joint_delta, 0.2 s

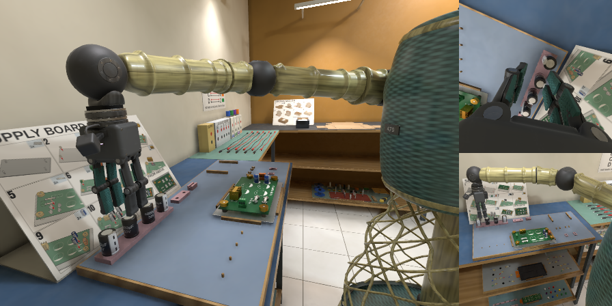R joints 97 -9 83 48 -79 -89 -23, 861 284 123, -1 0 -100, 99 -17 -1, 42. Torso joints 561. Base. Camera 627 648 300, 7 -97 -24, -100 -6 -5

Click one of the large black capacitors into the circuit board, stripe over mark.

R488450489405496508495500 B500500500
